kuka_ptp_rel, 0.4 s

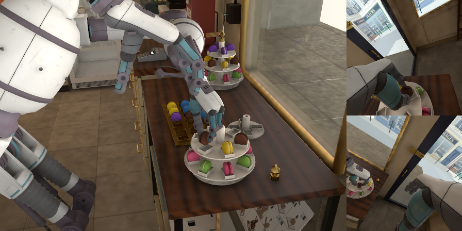R joints 56 79 23 114 86 -107 20, 504 -548 1302, -1 0 -100, 100 1 -1, 119, tips 21 -14 152, 30 130 154, 6 130 155. L joints 117 10 -87 102 64 -66 46, 631 -284 1022, -1 1 -100, -64 77 1, 9, tips 21 -37 153, 24 -77 155, 9 -55 81. Torso joints 427. Base. Camera 532 -1166 1563, 0 88 -47, 100 -2 -4

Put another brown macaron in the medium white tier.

R: PTP_REL {A1 -0.07, A2 -0.14, A3 0.10, A4 -0.11, A5 -0.12, A6 -0.07, A7 -0.15}
L: PTP_REL {A1 -0.06, A2 -0.21, A3 -0.09, A4 -0.14, A5 -0.37, A6 -0.08, A7 0.34}
L: GRIP(0.0)
